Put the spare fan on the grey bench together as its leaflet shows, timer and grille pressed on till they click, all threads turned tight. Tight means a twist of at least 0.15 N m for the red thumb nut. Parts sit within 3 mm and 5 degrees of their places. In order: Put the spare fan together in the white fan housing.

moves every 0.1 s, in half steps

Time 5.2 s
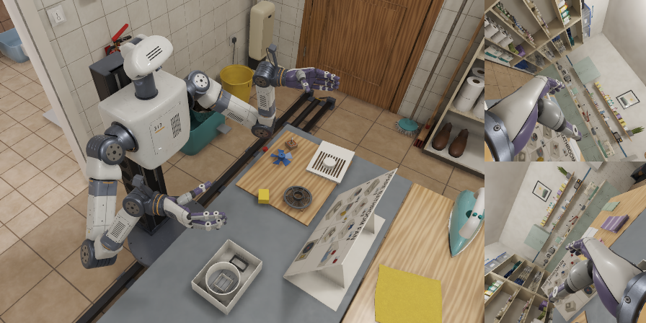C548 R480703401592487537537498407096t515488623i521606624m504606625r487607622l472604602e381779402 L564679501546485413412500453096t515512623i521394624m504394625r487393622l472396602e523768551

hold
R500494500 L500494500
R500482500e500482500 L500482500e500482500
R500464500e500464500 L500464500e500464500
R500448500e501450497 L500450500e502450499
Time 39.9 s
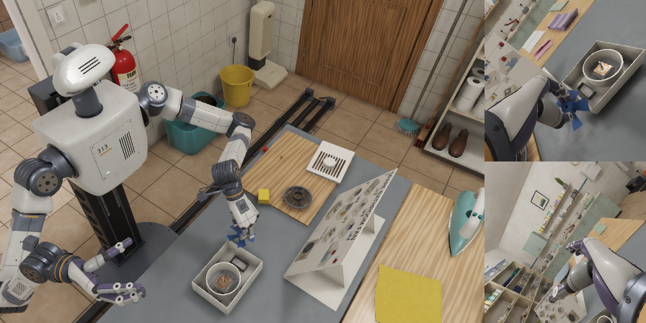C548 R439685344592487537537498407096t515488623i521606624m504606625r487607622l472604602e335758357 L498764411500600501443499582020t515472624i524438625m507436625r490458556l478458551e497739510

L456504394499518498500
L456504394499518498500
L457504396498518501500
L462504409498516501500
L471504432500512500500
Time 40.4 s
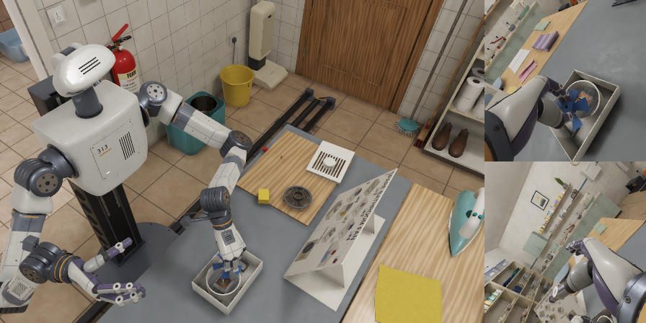C548 R439685344592487537537498407096t515488623i521606624m504606625r487607622l472604602e335758357 L487766385500600501457499590020t515472624i524438625m507436625r490458556l478458551e493739485

L482502457499508498500
L493500481
hold
hold
hold
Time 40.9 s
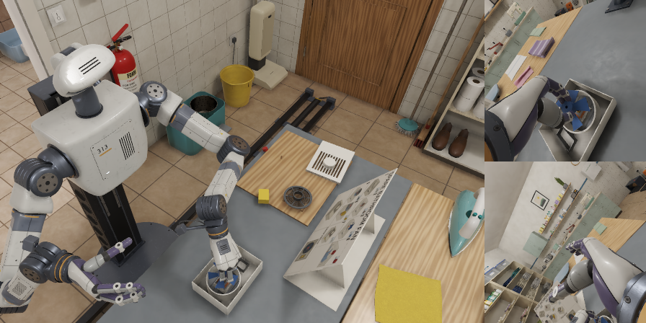C548 R439685344592487537537498407096t515488623i521606624m504606625r487607622l472604602e335758357 L485766380501600500460500592020t515472624i524438625m507436625r490458556l478458551e491739481

hold
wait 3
L502504499501500502500
L501510497
L501512497499500503500
L499512498
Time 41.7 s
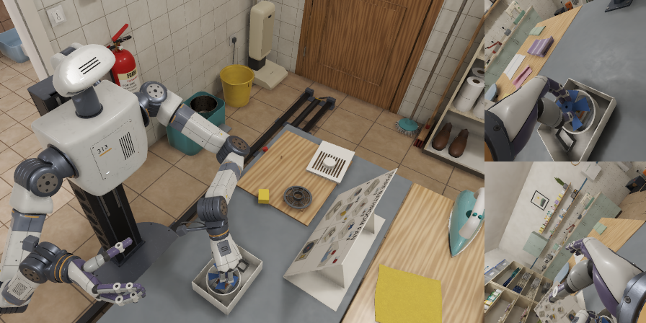C548 R439685344592487537537498407096t515488623i521606624m504606625r487607622l472604602e335758357 L485767379499600500460499592020t515472624i524438625m507436625r490458556l478458551e491740481

L502512499
L500512500
L499512498e501498502
L499512498
L502510499
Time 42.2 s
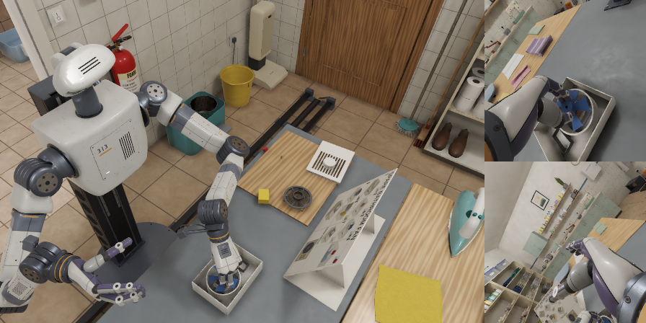C548 R439685344592487537537498407096t515488623i521606624m504606625r487607622l472604602e335758357 L485770379499600500460499592020t515472624i524439625m507436625r490458556l478458551e491740481

L501512502
L501514502
L500518500
L502522499
L502502499t500483495i499505498m499510496r499499500
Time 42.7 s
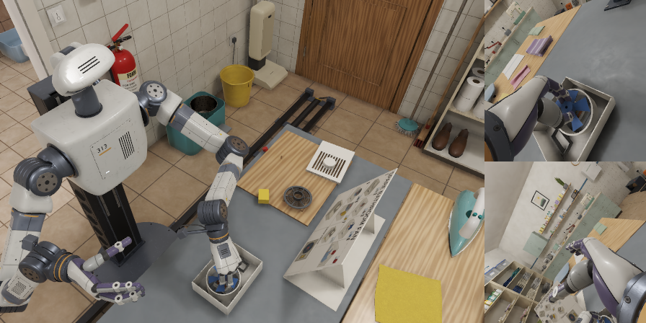C548 R438685344592487537537497407096t515488623i521606624m504606625r487607622l472604602e335758357 L484771379499600499460500592020t515473624i524439625m507436624r490458556l478458551e491741481

hold
hold
hold
hold
hold
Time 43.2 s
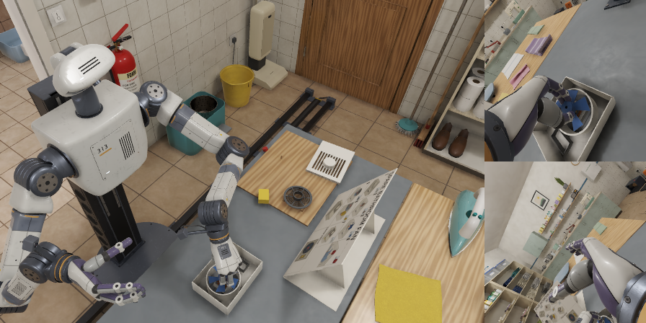C548 R439685344592487537537498407096t515488623i521606624m504606625r487607622l472604602e335758357 L485771379499600500460499592020t515473624i524439625m506436625r489457556l478458551e491741481

hold
L501504502
L501508502
L500510500
L500510500
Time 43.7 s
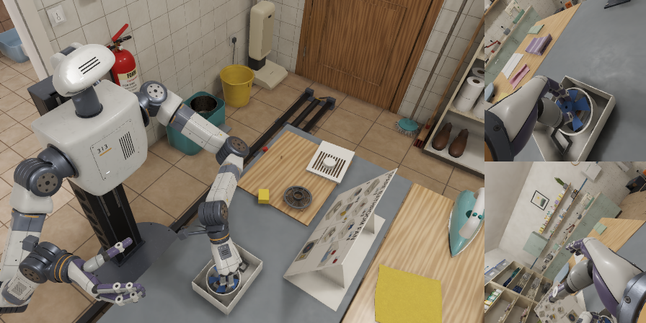C548 R439685344592487537537498407096t515488623i521606624m504606625r487607622l472604602e335758357 L485772379499600500460499592020t515473624i524439625m506436625r489457556l478458551e491741481

L500510500
L500510500
L500510500
L500510500
L500512500
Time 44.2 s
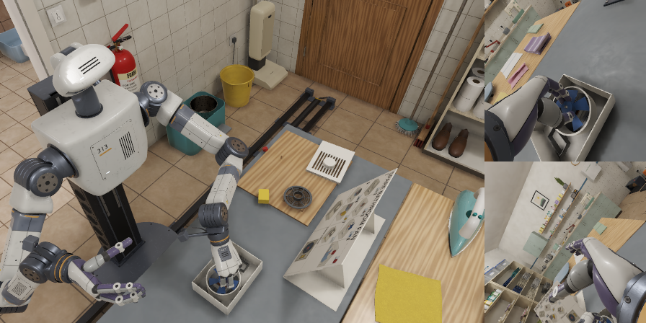C548 R439685344592487537537498407096t515488623i521606624m504606625r487607622l472604602e335758357 L485775379499600500460499592020t515473624i524439625m506436625r489457556l478458551e490742482

L500510500
L500506500
hold
hold
Lt499487496i499504499m500507497
Lt500496499i500501500m500503499
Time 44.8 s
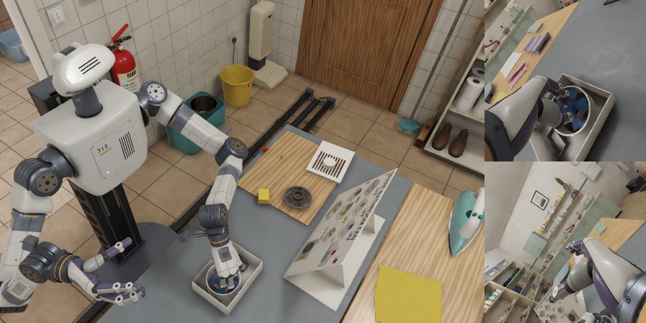C548 R439685344592487537537498407096t515488623i521606624m504606625r487607622l472604602e335758357 L485776379499600500460500592020t515473624i524438625m506436625r489457556l478458551e490743482

Lt500501500i500499500m500499500
Lt500503500i500497500m500497500
Lt500505500i500495500m500495500
Lt500510500i500487500m500489500r500502503l501502504
Lt500510500i500485500m500492500r500501503l500501503
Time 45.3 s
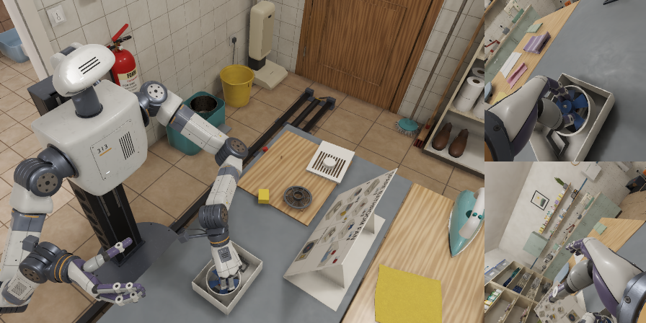C548 R439685344592487537537498407096t515488623i521606624m504606625r487607622l472604602e335758357 L485776379499600500460499592037t515480624i524429625m506427625r490458557l478459552e490743482

L500502500t500506500i500488500r500502507l501502506
Lt500501500i500497500r500500504
Lt500498500i500502500l500500502
Lr500500502l500500502
Lt500494500i500500501m500501500r500501503l500500503
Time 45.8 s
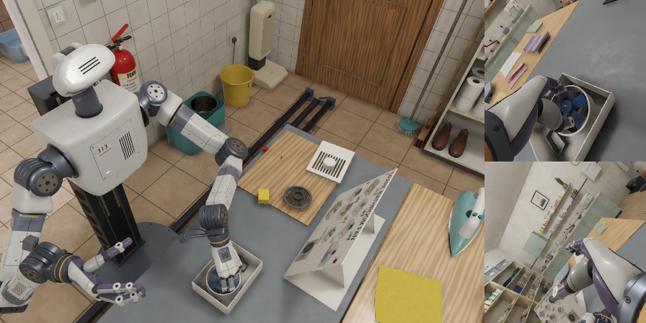C548 R439685344592487537537498407096t515488623i521606624m504606625r487607622l472604602e335758357 L485777379499600500460499592043t515482624i524424625m506425625r490459563l478460557e490743482

Lt500489498i500502500m500504499r500501501l501500501
Lt501485498i499505500m500507499r500500497l501499498
Lt501491498m500504499r500500497
Lt500496500i500503500m500503500r500500497l501500498
L501478502497496504500t500500501r500500497l500500498
